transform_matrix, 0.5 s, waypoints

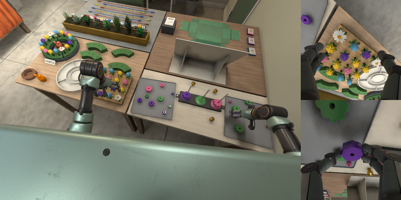R 431 -502 69, 31 1 -95, -3 100 0, 41, tips 0 -29 145, 12 30 147, -12 29 146. L 451 289 172, 10 5 -99, -43 90 0, 112, tips 0 65 145, 12 -64 147, -12 -64 147. Base. Camera 114 5 815, 43 5 -90, 10 -99 0
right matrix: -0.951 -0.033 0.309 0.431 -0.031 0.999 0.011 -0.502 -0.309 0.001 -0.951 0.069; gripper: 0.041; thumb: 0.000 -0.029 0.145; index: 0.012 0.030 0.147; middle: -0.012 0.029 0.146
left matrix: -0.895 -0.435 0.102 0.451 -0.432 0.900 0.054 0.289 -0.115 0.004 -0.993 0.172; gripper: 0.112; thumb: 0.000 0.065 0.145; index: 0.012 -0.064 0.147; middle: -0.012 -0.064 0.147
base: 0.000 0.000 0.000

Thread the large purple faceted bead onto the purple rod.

right matrix: -0.953 -0.042 0.301 0.459 -0.039 0.999 0.015 -0.388 -0.302 0.003 -0.953 0.159; gripper: 0.027; thumb: 0.000 -0.018 0.142; index: 0.012 0.020 0.144; middle: -0.012 0.020 0.144
left matrix: -0.895 -0.435 0.102 0.450 -0.432 0.900 0.052 0.290 -0.114 0.003 -0.993 0.172; gripper: 0.111; thumb: 0.000 0.065 0.146
base: 0.000 -0.001 0.000
